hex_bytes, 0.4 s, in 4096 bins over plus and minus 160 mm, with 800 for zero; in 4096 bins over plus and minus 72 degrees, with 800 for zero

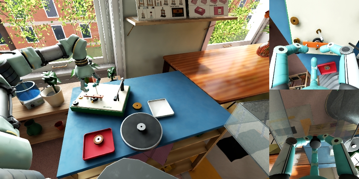R 455 231 119, 0 100 0, -91 0 41, 15, tips 0 -13 144, 14 10 144, -13 10 145. L -256 409 532, 0 100 0, 89 0 46, 35, tips 0 26 132, 22 -13 132, -22 -12 132. Base. Head 24 38. Camera 533, 0 62 79, 100 0 0

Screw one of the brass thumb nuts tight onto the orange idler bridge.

8028067FD800800800B5F80080080080080080080080080099D601A067FF8075A9C3E80080580C8057FC80E7FA7FA80E800800800800800
